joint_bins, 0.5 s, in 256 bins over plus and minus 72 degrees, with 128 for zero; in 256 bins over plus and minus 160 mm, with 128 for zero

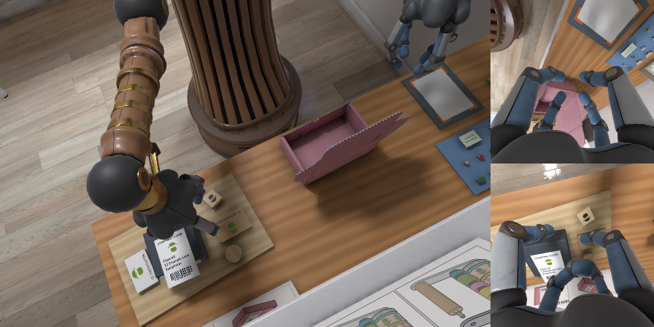R joints 12 18 7 88 4 -107 -51, 649 -383 927, 1 10 -99, 82 56 7, 100, tips 0 -60 179, 35 0 179, 0 59 179, 26 0 113. L joints 9 -4 -2 121 9 -102 -108, 553 255 978, 27 -13 -96, 25 97 -6, 46, tips 0 32 179, 33 0 179, 0 -33 178, -33 0 179. Torso joints 568. Base. Camera 837 -270 1601, -33 8 -94, 42 91 -7

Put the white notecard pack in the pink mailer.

142 150 137 95 124 133 137 130 128 128 128 128 128 128 128 128 128 128 128 128 128 128 128 128 128 128 128 59 128 128 128 128 128 128 128 128 128 128 128 128 128 128 128 128
